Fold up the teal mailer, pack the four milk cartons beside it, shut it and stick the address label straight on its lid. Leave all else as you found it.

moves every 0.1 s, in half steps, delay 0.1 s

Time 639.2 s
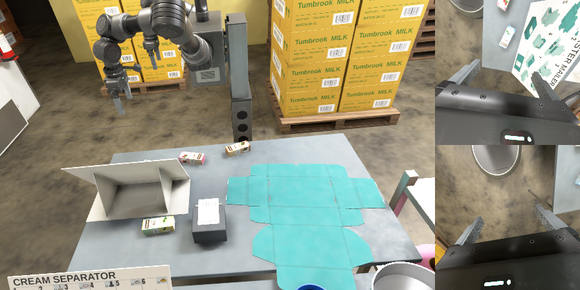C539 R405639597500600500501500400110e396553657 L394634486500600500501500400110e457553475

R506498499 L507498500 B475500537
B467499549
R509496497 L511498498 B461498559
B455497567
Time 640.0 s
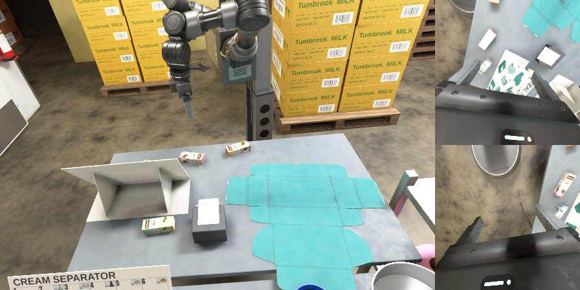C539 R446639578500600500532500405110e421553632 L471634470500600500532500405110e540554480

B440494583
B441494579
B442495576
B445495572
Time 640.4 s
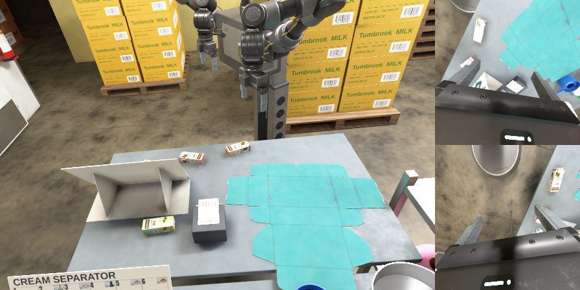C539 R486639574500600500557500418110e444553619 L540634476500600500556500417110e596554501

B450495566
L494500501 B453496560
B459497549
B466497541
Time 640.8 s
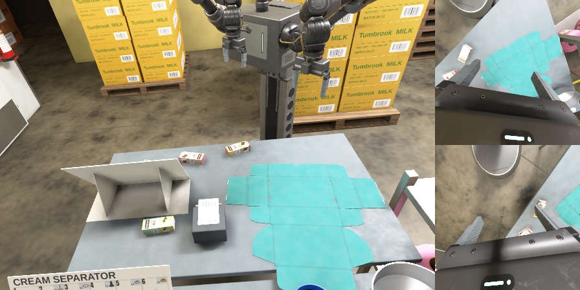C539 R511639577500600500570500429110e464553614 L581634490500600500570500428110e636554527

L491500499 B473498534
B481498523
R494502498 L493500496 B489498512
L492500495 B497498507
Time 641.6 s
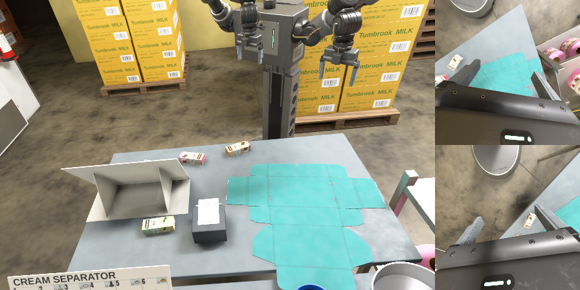C539 R523639577500600500578500438110e470553605 L602633499500600500578500438110e650553538

R503500495 L505504496 B545502565
B552503573
B557504577
B561505582
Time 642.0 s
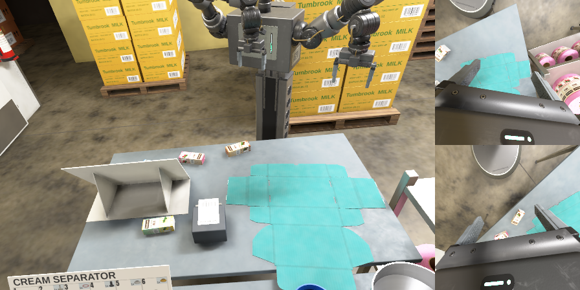C539 R525639554500600500588500452110e467553570 L617634491500600500588500452110e657554539

L500500500 B563505583
R503500499 B564506583
B562506580
B558505574
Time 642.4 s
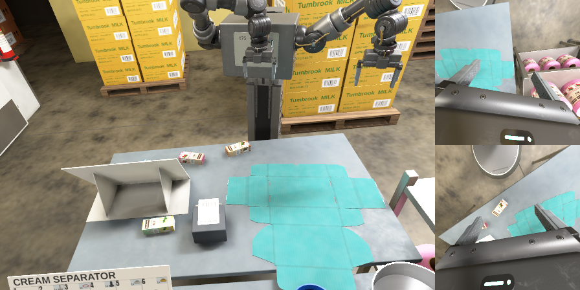C539 R533639524500600500597500475110e473553526 L637634485500600500597500475110e665554542

B554505566
B547504558
B538504545
B530503534
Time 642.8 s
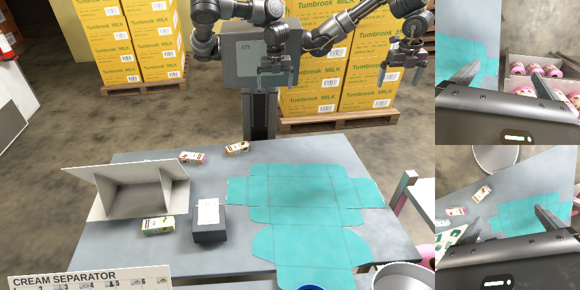C539 R545639502500600500600500494110e485553495 L655634484500600500600500494110e671554545

L499498502 B519502519
R497498505 B509502506
L493496503
hold
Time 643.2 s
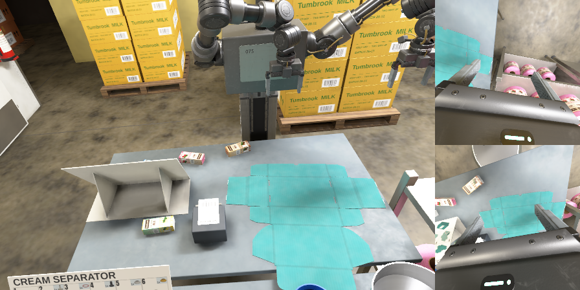C539 R549639496500600500600500499110e488553488 L660634483500600500600500499110e672554544

hold
hold
hold
hold
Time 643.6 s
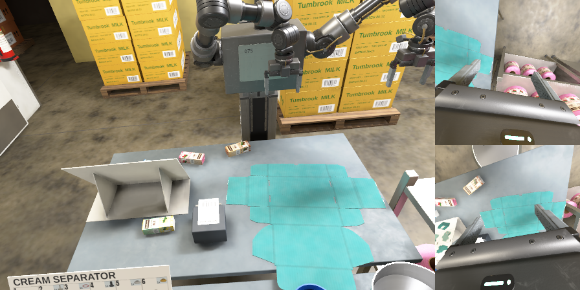C539 R549639496500600500600500499110e488553488 L659634483500600500600500499110e672553544

R497500501
hold
hold
hold
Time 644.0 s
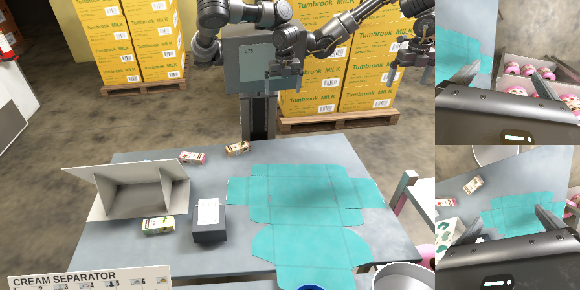C539 R549639496500600500600500499110e488553488 L659633484500600500600500499110e672553544

B500500500
L503502502500498500500
L509504504497496501500
L517510506495492504500
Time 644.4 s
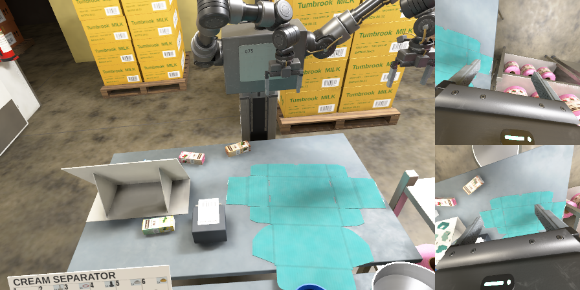C539 R549639496500600500600500499110e488553488 L660634484500600500600500500110e673554545

L525518509492488505500
L532524509492486505500e526530529
L534532510491482506500e529536533
L534542510490480508500e536550536
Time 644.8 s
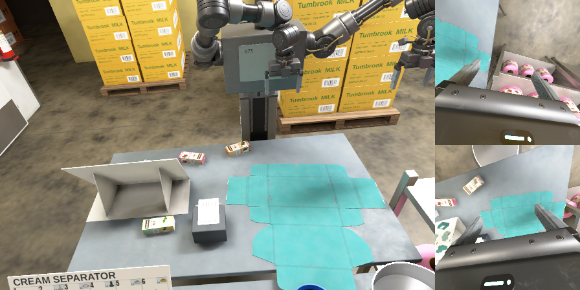C539 R549639496500600500600500499110e488553488 L665638485497600495600504509110e678561552

L531552511489478510500e543566537
L528562509490478512500
L521572501491480513500
L509582494491482513500e540594516
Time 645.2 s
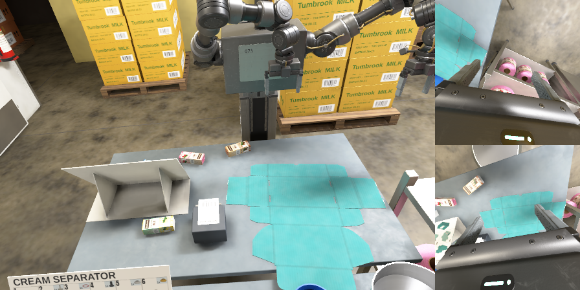C539 R549639496500600500600500499110e488553488 L672650487490598486596514524110e688577559

L493588486491482513500e536602507
L476590478493484515500e530608494
L461592468493488515500e524612478
L446588455494494513500e517608459
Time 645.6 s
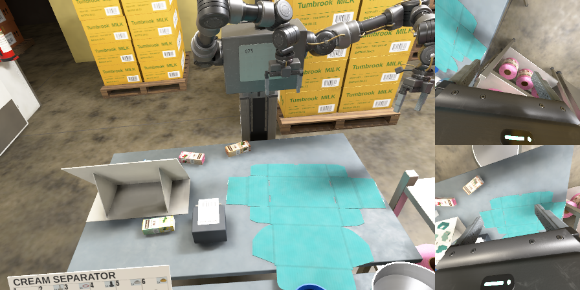C539 R549639496500600500600500499110e488553488 L668672483480595478590527535110e695600558

L427584443495498511500e509600439
L414576437495502508500e502596427
L403562432494506506500e492582416
L396548428492508502500e481566404
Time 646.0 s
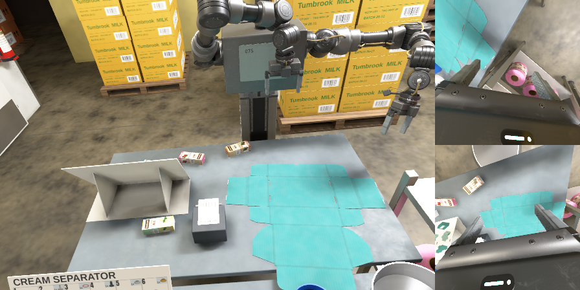C539 R549639496500600500600500499110e488553488 L653687471473593475588534534110e695621543

L391534425489512498500e471548391
L389524428490514493500e465532389
L397510431488514490500e458514389
L405500436487516487500e453498393
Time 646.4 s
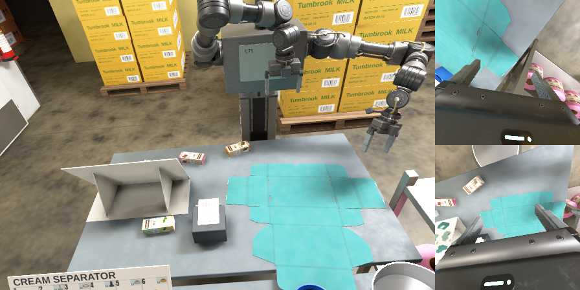C539 R549639496500600500600500499110e488553488 L631693456474592471591534524110e687628519

L416492443485516486500e451486404
L424484448484514485500e450476412
L433480452483514482500e446466417
L446476455481514481500e450460430
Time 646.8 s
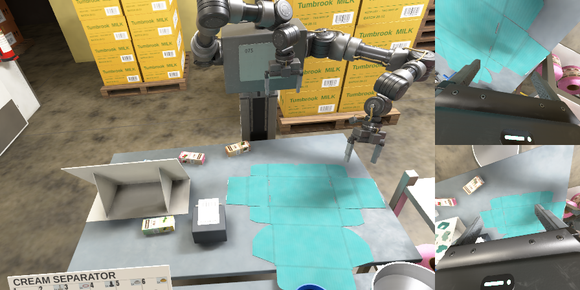C539 R549639496500600500600500499110e488553488 L613692444480591463596525510110e676623499

L457474460483512482500e453452441
L464474467485510483500e456458450
L472472470485508483500e460458459
Re502498497 L480476475487506487500e466462468
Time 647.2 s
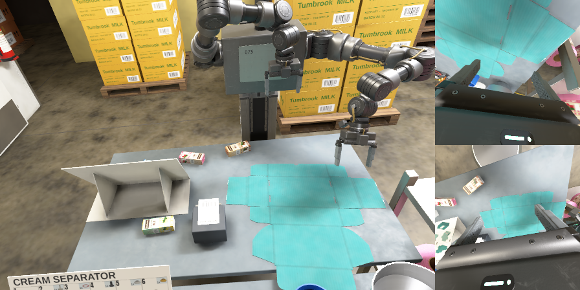C539 R549639496500600500600500499110e488552487 L604686435489588454599512499110e667614488

L486482481489504491500e475470479
L492488487493504493500e483482486
L494488491494502494500e484484487
L498496496
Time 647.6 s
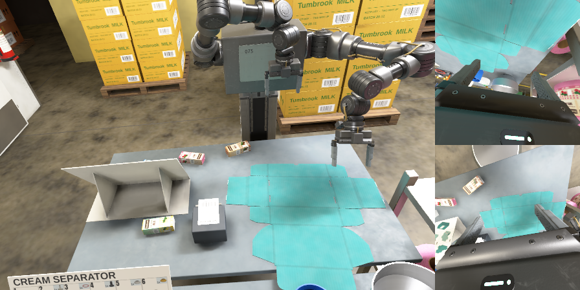C539 R549639496500600500600500499110e488553488 L601682431493585448600505495110e662609484

hold
hold
hold
R498518484499546502500 L481514464500500500496
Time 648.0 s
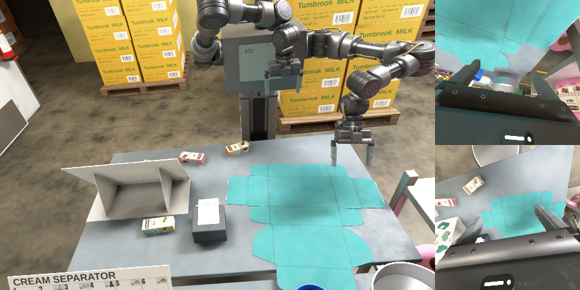C539 R549639496500600500600500499110e488553488 L601682431494585447600504495110e662609484

R496538469496592502500 L461528424500500500493
R497548457496610502500 L451538404
R495550456496612502500e514536478 L451538404e434524455
R496548462498612503500e515522488 L453534407e429522459
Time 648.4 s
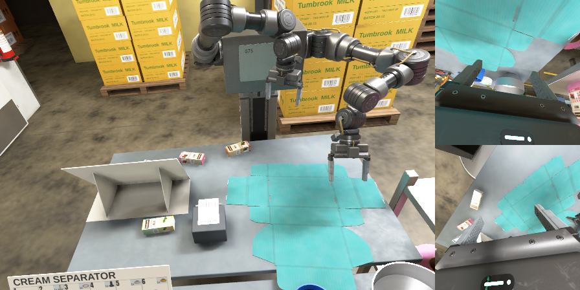C539 R548648488497600499574501432110e491561482 L592689413494585448600504495103e650614475

R497544465497614505500e514526485 L452532409e424524460
R498544463500614504500e509542475 L452532409e420526462
R497546460500614504500e506546473 L455534411500502500497e418526468
R496546459502612504500e500544474 L470522443
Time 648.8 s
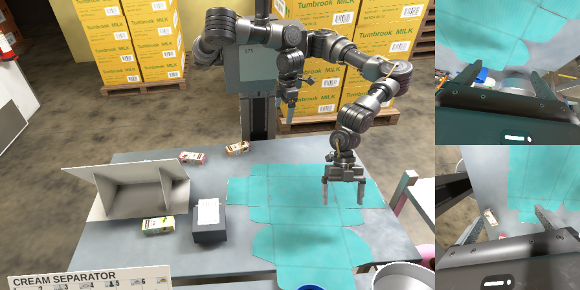C539 R548658481494600502498502400110e493568478 L582696394494585448600504495100e632619467

R496546462504610505500e496546473
R498546466504610505500e494540477 L500498500497500501500
R498544466502612504500e487544475
R496544462502612504500e482556472
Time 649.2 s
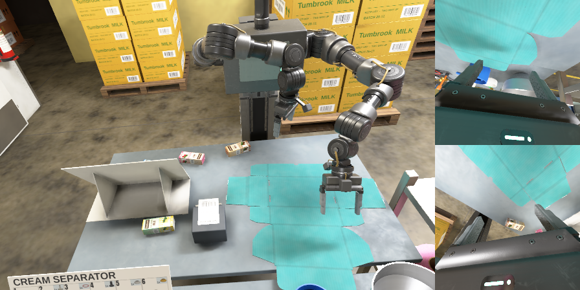C539 R547668472496599510425503434110e492578473 L581697392494585447600504494100e630620466

R496548459505612503500e476564470
R494548458505612503500e474560474
R496546462505612503500e474546481
R498544463503612502500e469548482
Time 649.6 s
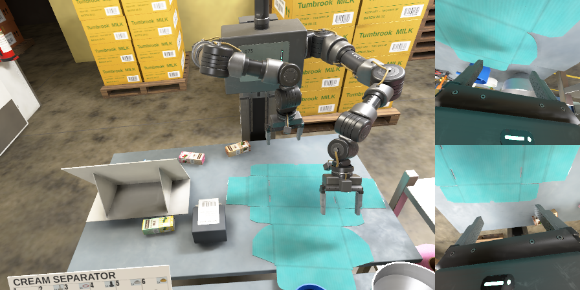C539 R546678463504599515401502511110e486590467 L581697391494585447600504494100e630620466

R498544463502612501500e463560480
R496546462503614499500e457562482
R496548462504612498500
R499550461503612495500
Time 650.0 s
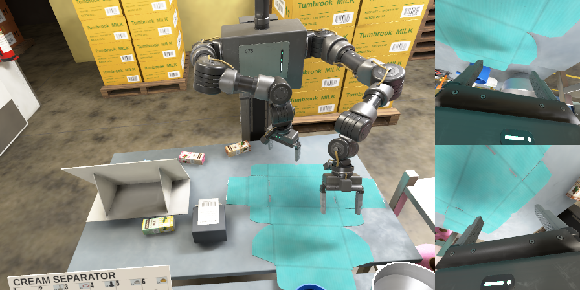C539 R545688455515598510442501581110e478603464 L581697391494585447600504494100e630620466

R502558461502608494500
R507580464500590496500
R513602468501568498500
R518608476501538498500
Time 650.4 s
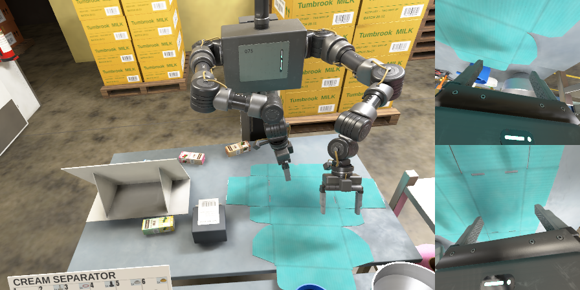C539 R547705448520598499505500600110e476620463 L581697392494585447600504494100e630620466

R520600484
R514576493
R507546497
R503530499
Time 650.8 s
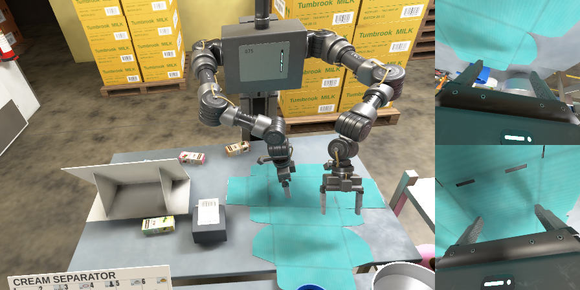C539 R550722445521598498510500599110e481632464 L581697391494585447600504494100e630620466

R499528502
R500518500
R500516500
hold
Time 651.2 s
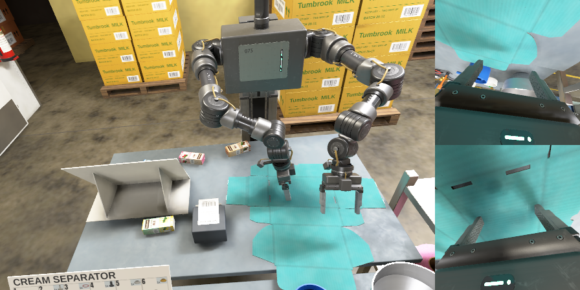C539 R550723445521598498510500599110e481634465 L581697392494585447600504494100e630620466

hold
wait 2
L500504496
hold
hold
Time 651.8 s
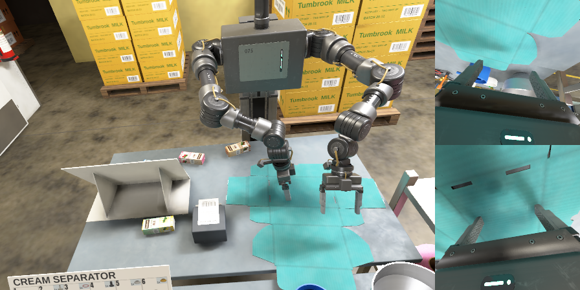C539 R550723445521598498510500599110e481634465 L581697392494585447600504494100e630620466

hold
R481516507500496500500 L500516488
R464516512500494500500 L500530481
R449518517501492503500 L499540480
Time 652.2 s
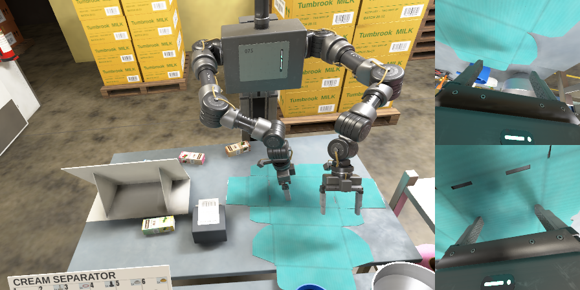C539 R548723446522598498509500600110e477634464 L581699390494585447600504494100e629622466

R447518516501492503500 L496536481
R447518516501492503500 L496538481
R449520517501492503500 L500538478
R451520516501492503500 L499538480
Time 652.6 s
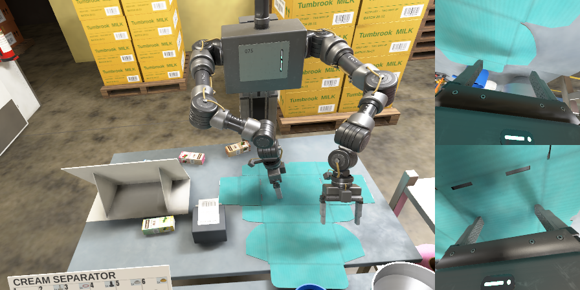C539 R539723449521598499504500600110e468634464 L581707386494585447600504494100e624628465

R451520516501492503500 L499536480
R471520512499500502500 L497538479
R491520506501508503500 L499534480
R501520503501506503500 L499522487
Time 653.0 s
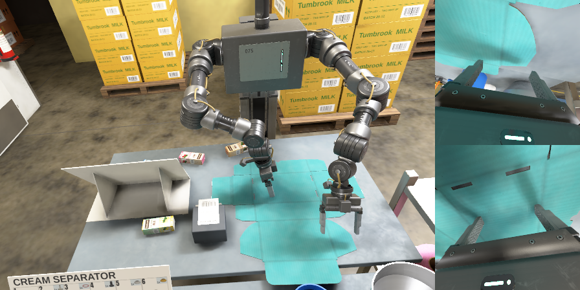C539 R532723451521598499504500600109e463634465 L580716382494585447600504494100e618633465

hold
hold
hold
R501524503 L504516500500498500500
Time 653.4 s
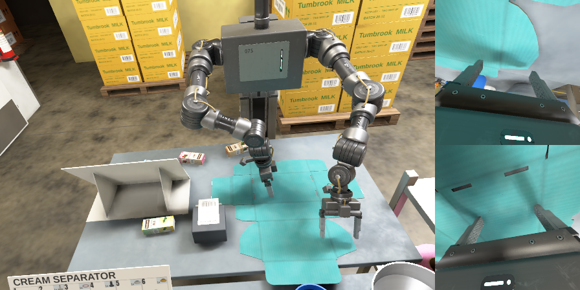C539 R533723451521598499504500600109e463634465 L580716381494585447600504494100e618634465

R501528503e503512502 L508530503500496500500e496510500
L511536502500496500500e496514502
L509532501500496500500
L507522500
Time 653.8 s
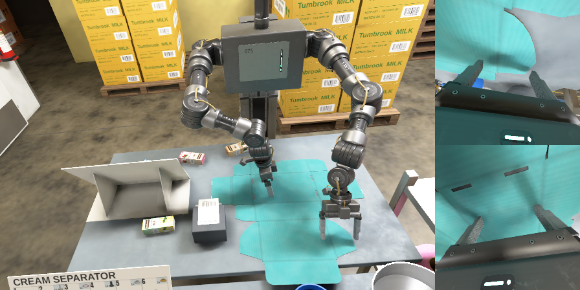C539 R533724451521598499504500600109e463633464 L582722382495584447600504497100e617637465

L501510498
L487504499
L473504497
L476504496502500501500
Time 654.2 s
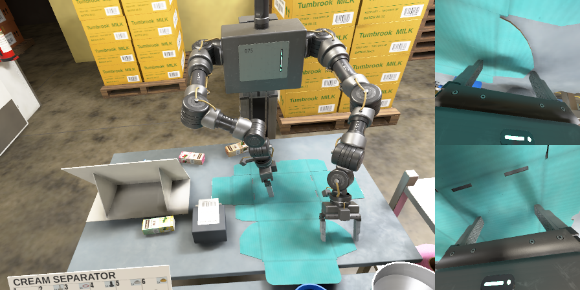C539 R533724451520598499504500600109e463633464 L581723383496584446600503498101e615638465

L482502498
L487494501
L487486501
L486476500
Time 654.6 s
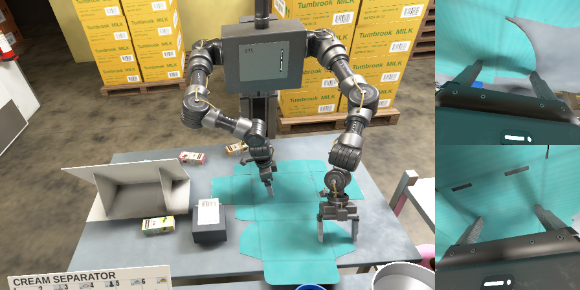C539 R532724451520598499505500600109e464633464 L580721382497584446600503498102e615637465

L483470501
L478468500
L477468499
L474470500
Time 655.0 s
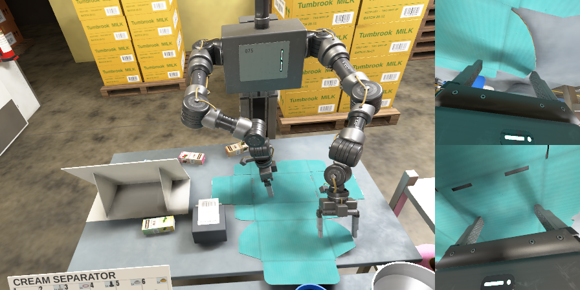C539 R532724451520598499505500600109e464633464 L579715382497584446600503498102e616633464

L471472500
L469476499
L471480498
L484488495
